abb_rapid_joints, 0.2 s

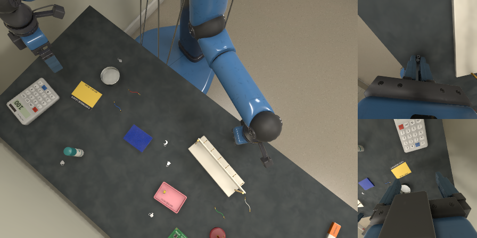R joints -29 17 105 0 -114 29, 486 12 153, 13 7 -99, 0 -100 -7, 94. L joints 76 0 102 0 -102 166, 166 557 12, 0 0 -100, 88 -48 0, 13. Torso joints 757. Base. Camera 392 502 832, -12 -15 -98, -78 63 0
T_ROB_R: MoveAbsJ [-29.3,17.5,104.6,0.0,-113.5,29.3], vmax, fine, tool0;
T_ROB_R: g_MoveTo 94.0;
T_ROB_L: MoveAbsJ [75.8,-0.5,101.9,0.0,-101.5,165.7], vmax, fine, tool0;
T_ROB_L: g_MoveTo 12.6;
Set_torso [757.4];
Set_base [0.0,0.0,0.0];

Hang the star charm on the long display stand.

T_ROB_R: MoveAbsJ [-29.4,17.5,104.6,0.0,-113.6,29.4], vmax, fine, tool0;
T_ROB_L: MoveAbsJ [76.0,-0.4,101.6,0.1,-101.4,165.5], vmax, fine, tool0;
T_ROB_L: g_MoveTo 8.8;
Set_base [0.2,-0.1,0.0];
